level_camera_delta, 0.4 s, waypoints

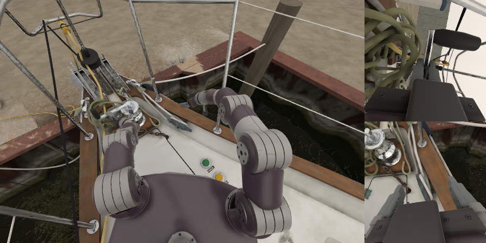R 38 701 616, -48 72 50, 73 0 69, 94. L -495 812 595, -87 0 50, 1 -100 2, 13. Camera 1064, 0 83 55, 100 0 0

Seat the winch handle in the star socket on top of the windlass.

R500500500 L502501498502500500487
